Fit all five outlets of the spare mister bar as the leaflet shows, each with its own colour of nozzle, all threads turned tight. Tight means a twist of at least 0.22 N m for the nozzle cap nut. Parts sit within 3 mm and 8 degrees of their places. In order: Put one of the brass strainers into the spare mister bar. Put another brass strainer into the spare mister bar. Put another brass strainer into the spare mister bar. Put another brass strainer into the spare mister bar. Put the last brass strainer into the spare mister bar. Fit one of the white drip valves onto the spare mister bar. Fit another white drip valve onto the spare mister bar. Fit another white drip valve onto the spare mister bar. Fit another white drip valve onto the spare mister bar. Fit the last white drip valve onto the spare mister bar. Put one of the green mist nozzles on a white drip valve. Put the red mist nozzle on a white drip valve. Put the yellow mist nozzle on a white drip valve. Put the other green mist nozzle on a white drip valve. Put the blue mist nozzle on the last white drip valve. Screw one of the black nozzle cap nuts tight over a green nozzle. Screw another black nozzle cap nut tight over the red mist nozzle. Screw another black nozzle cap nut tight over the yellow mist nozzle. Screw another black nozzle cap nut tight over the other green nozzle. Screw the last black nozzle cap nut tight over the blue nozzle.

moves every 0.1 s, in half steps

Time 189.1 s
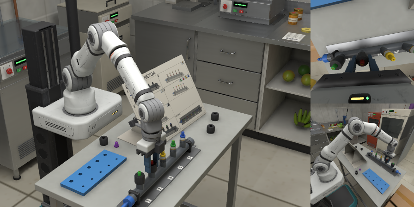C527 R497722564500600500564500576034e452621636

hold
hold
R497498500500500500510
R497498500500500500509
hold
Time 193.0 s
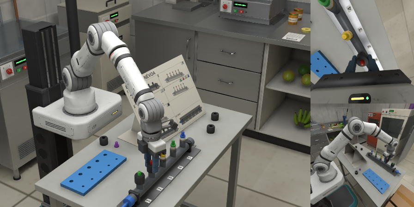C527 R496722565500600500547500412034e452621636

R500500500499622502500
R500500500499622502500
R500500500499622502500
R501500498499622502500
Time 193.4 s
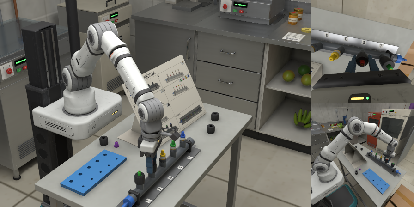C527 R496722565500600500462500408034e452621636

R501500498499622502500
R501500498499622502500
R501500498499622502500
R501500498499622502500
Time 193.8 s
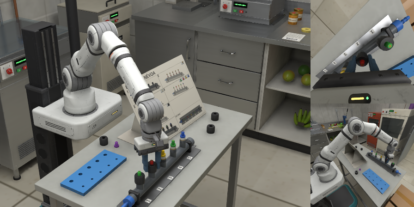C527 R496722565500600500404501470034e452621636

R500500497499622502500
R500500497500622503500
R500500497500622503500
R500500497500622503500
